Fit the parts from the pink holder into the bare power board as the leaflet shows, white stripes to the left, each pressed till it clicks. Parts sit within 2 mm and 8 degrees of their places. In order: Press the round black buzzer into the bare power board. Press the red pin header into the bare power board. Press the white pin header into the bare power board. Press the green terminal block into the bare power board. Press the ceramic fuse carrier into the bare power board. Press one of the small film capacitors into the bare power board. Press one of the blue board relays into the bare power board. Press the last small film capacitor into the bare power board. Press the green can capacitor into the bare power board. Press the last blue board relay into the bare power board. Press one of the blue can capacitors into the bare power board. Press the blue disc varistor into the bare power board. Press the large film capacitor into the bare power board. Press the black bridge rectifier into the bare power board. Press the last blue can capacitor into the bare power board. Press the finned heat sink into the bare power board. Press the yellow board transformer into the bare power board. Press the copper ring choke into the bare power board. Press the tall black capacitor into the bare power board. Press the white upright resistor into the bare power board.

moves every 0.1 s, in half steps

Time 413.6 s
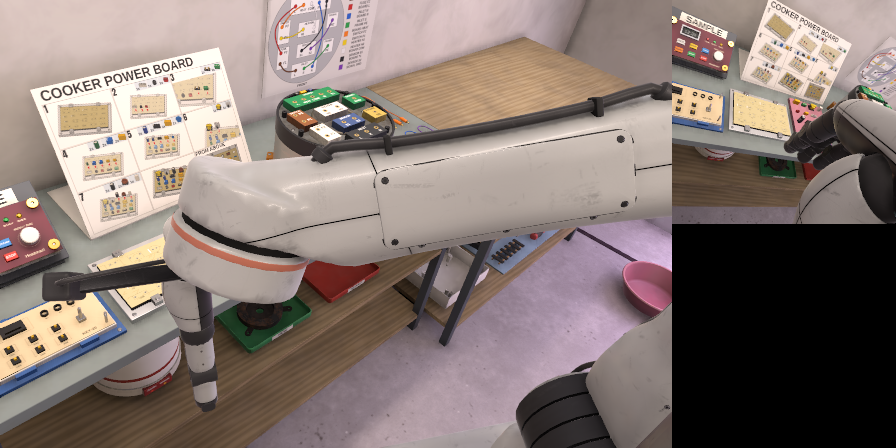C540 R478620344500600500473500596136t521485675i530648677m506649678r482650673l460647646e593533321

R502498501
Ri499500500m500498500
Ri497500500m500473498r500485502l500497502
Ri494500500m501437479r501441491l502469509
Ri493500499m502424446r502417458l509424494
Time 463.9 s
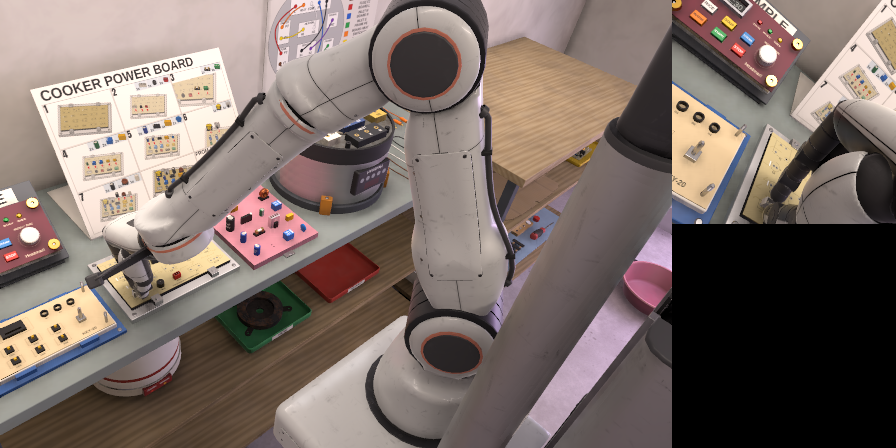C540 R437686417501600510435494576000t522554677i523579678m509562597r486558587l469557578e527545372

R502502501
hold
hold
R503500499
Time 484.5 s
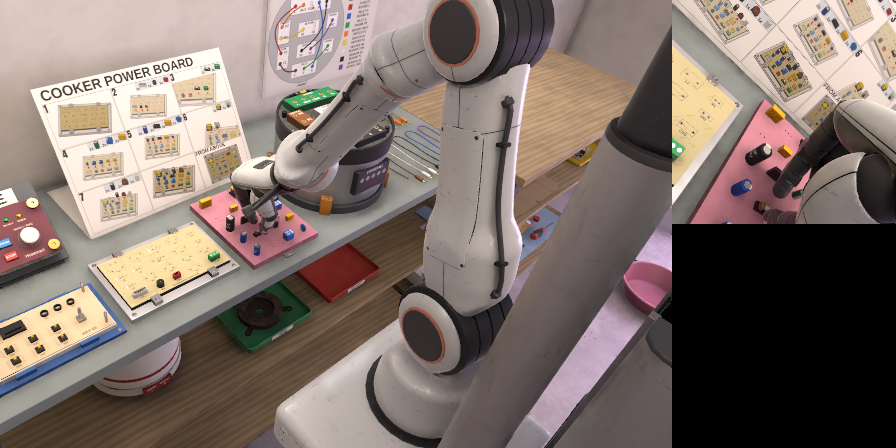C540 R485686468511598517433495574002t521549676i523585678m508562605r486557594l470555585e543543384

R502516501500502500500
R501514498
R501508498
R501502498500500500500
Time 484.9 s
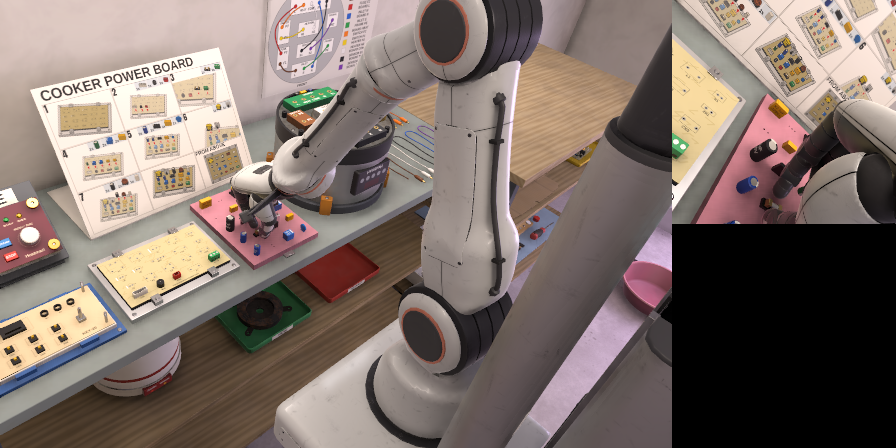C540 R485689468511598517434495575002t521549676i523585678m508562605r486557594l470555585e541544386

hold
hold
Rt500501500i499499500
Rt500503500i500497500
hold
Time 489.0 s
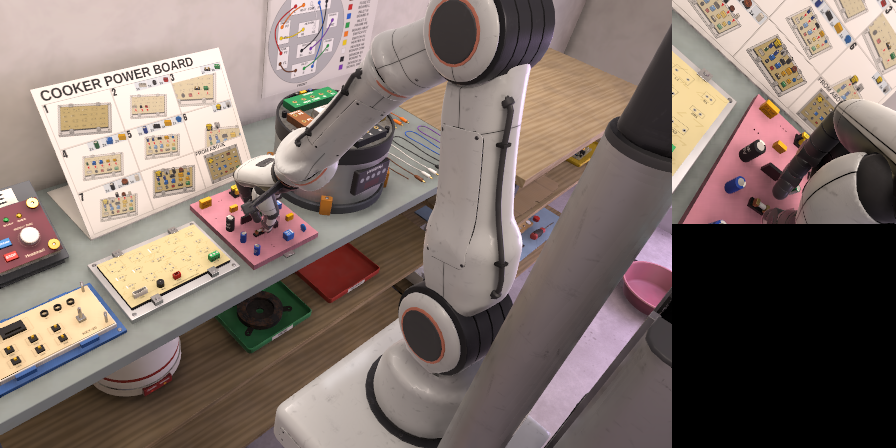C540 R486685469512598517435495576002t521550676i523583678m509562605r486557594l470556584e543543384

R502512501
R502516501
R503514499
R501508498
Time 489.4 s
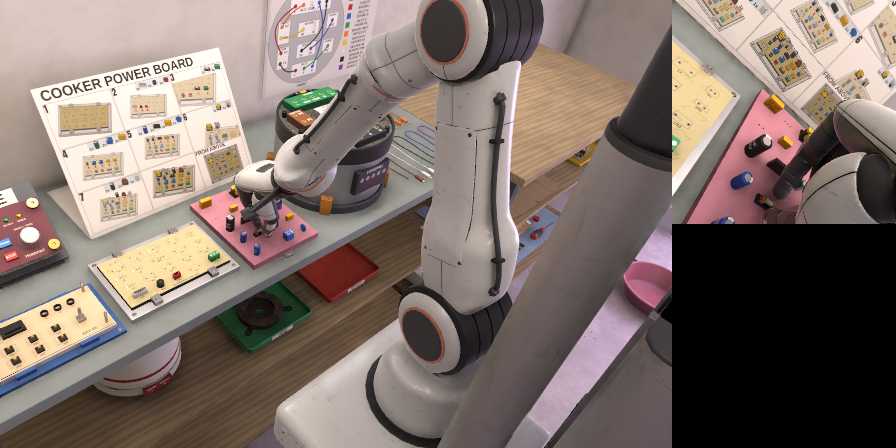C540 R486689470512598516435495576002t521550676i523583678m509562605r486557594l470556584e541544386

hold
hold
Rt500503500i500498500
Rt500505500i500495500
Rt500505500
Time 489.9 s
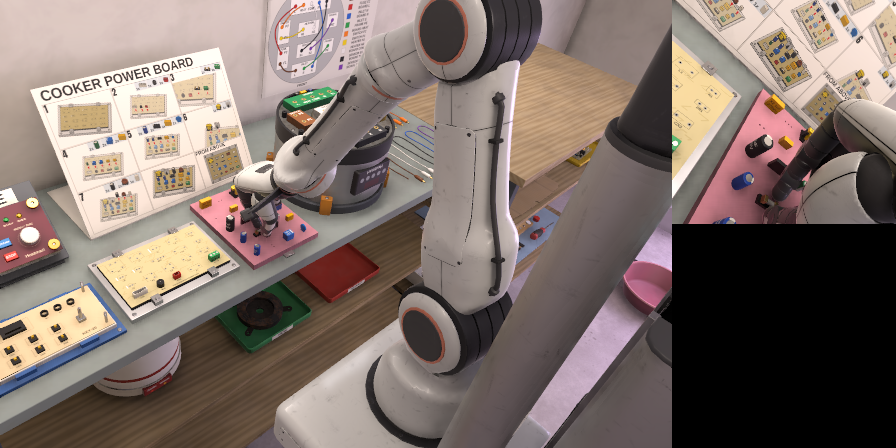C540 R486689470512598516435495576000t521553677i523580679m509562605r486557594l470556584e541544387

Rt500504500i500495500
Rt500501500i500498500
Rt501504498i501494498m500499499r500500499l500500499
Rt501509497i502490496m500499495r500500496l500500496
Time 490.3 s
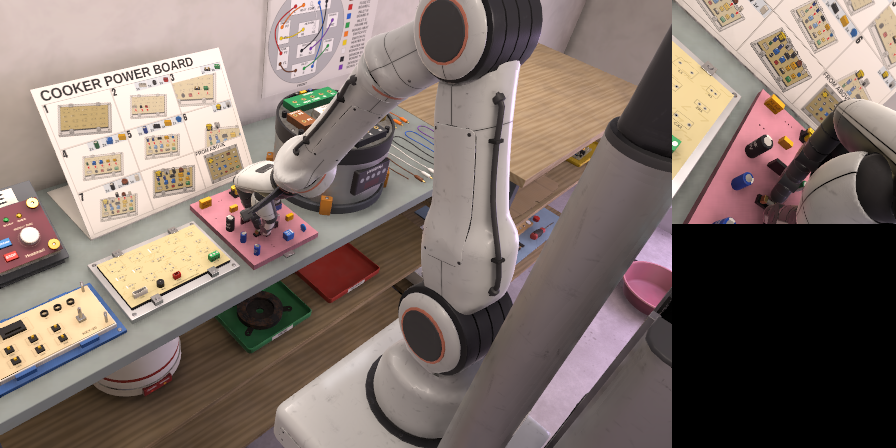C540 R486689470512598516435495576000t521554676i523578678m509562605r486557593l470556584e541544387

Rt501511496i502489495r500500496l501500496
Ri502490497m500500495r500500496l501501496
Rt501511497m500500495r500500496l501501497
Rr500500496l501501497
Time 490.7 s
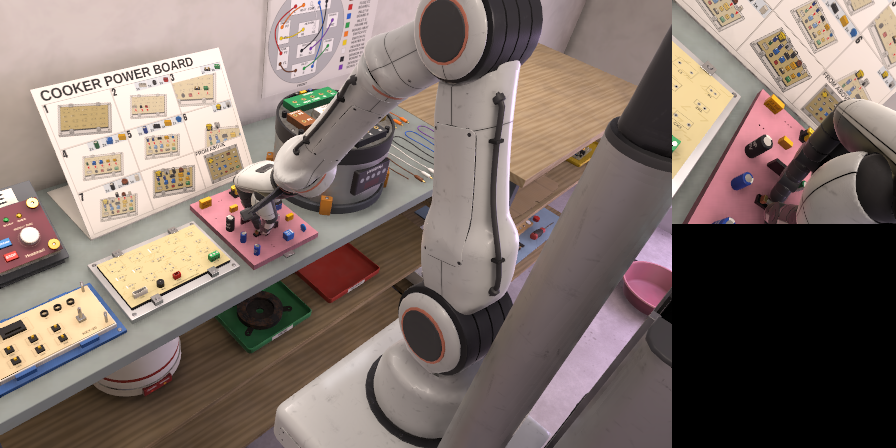C540 R486689470512598516435495576000t521556676i524578678m509562597r486557587l470557578e541544386

Ri501489496m500500496r500501496l500501497
Rm500500496r500501496l500501497
Rt501506498i501492497
Rt501502499i501498499m500500501r500500501l501499501
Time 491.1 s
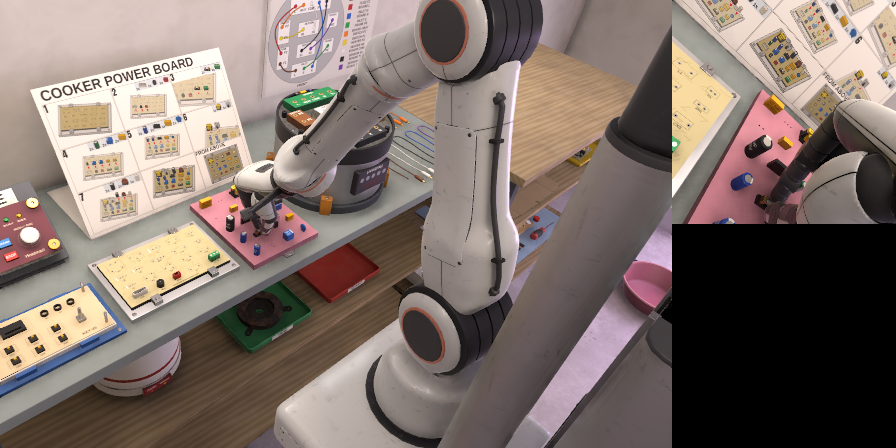C540 R486689470512598516435495576000t521555676i523577678m509562593r486558583l470558575e541544386

Rt500499500i500501500m500500503r500499503
Ri500502500
Rt500499500i500502500l500500501
Rt500498500i500502500
Rt500496500i500503500
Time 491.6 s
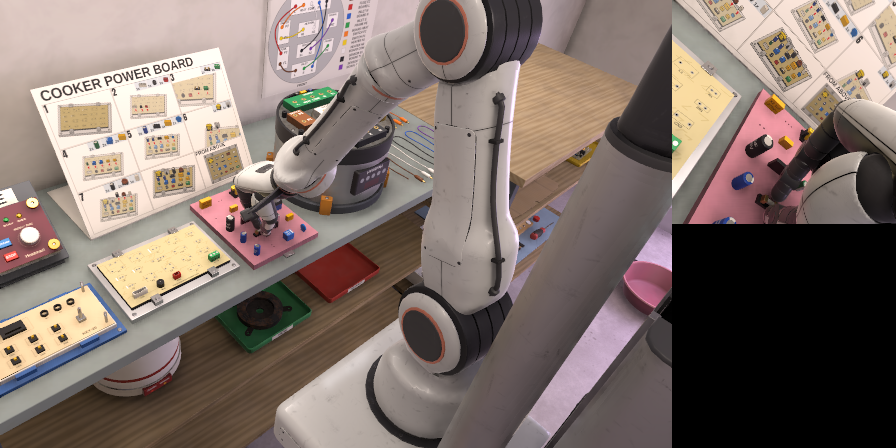C540 R486689469512598516435495576000t521553676i523580678m509562596r487557586l470557577e541544387

hold
Rt500499500m500500503r500500502l500500502
Rt501500500i499501500r499501504l501498503
Rm500500503r499501505l501498504
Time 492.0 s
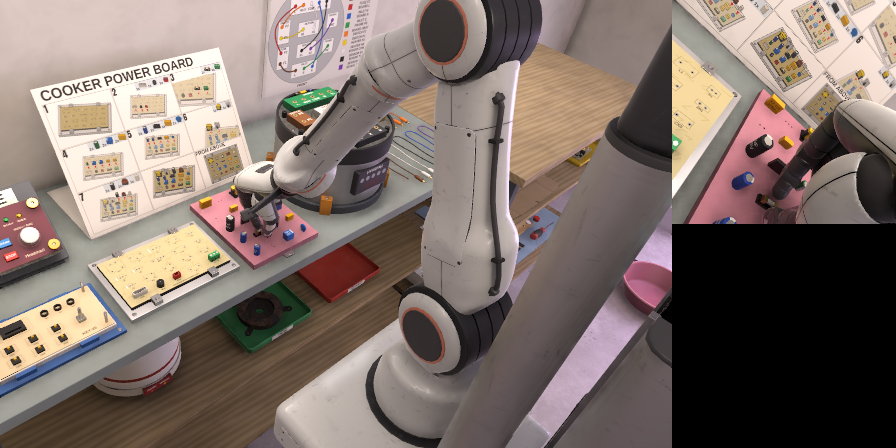C540 R486689470512598516435495576000t521551676i523583678m509562599r486557588l470556579e541544387

R499500497t500499500m499500503r500501504l500499503
R496500494m499500503r500500503l500500503
R494498493m500500503r500500502
R495498496m500500503l500500502
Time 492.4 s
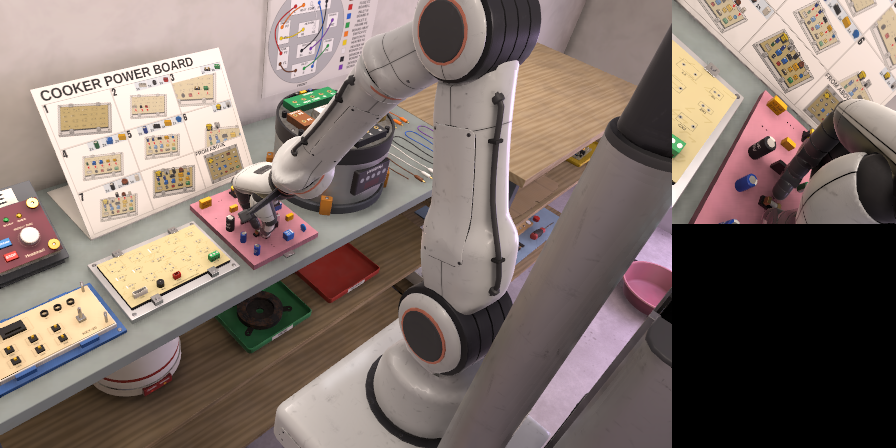C540 R485689469512598516435495576001t521550676i522583678m509562602r486557593l470555583e541544386

Rm500500503r500500501
R501500498
R501500498
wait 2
R502500501
hold
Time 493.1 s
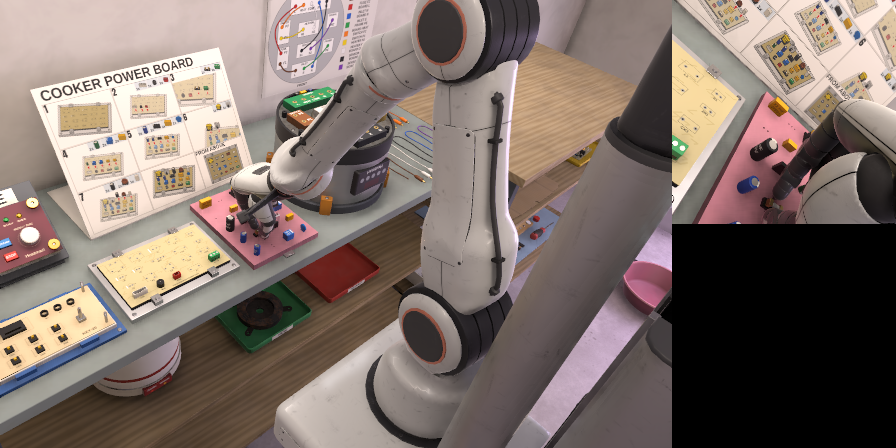C540 R485689469512598516435495576001t521550676i522583678m509562605r486557594l469555584e540544387

R503502499
R501504498
R500498500
Rt501499501
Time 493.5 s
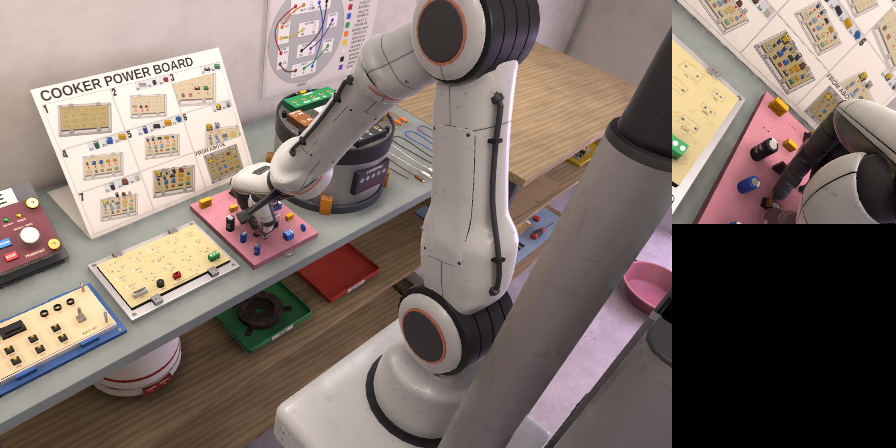C540 R485689469512598516435495576001t521550676i522583678m509562605r486557594l469555584e540544387

hold
R503500499
hold
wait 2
R501502498t500503500i500497500
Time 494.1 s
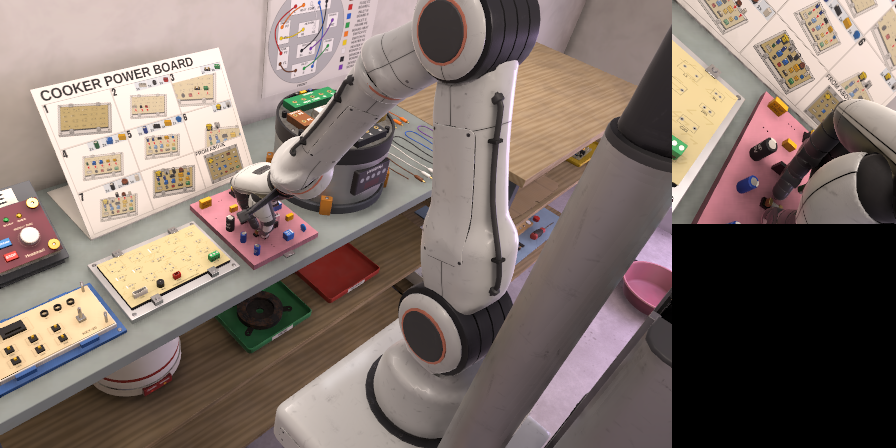C540 R485689469512598516435495576001t521550677i522583678m509562605r486557594l469555584e540544386

Rt500505500i501495500
Rt500505500i501495500
Rt501506500i501495500
Rt501503500i500499500
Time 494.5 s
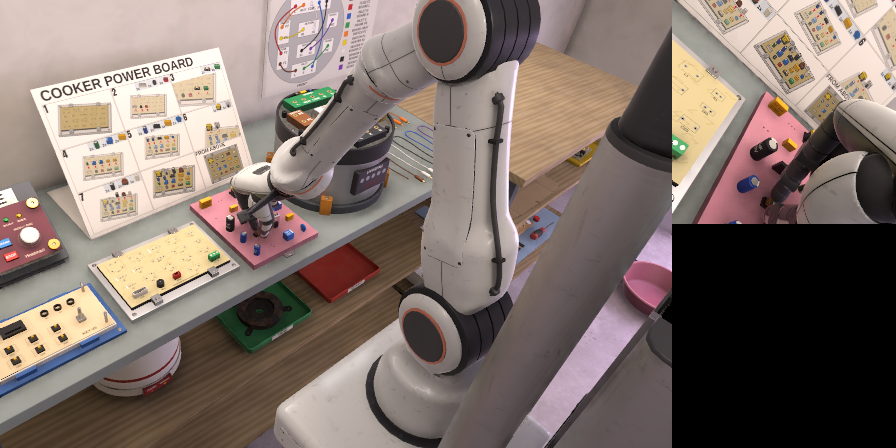C540 R485689468512598516435495576000t521555677i523579679m509562605r486557594l469555584e540544386

Rt501504498i500496498m500500499r500500499l501500499
Rt501505498i501494498m500500496r500500496l501501497
Rt501506498i501493498m500500495l501501496
Rm500500495r500500496l501501496
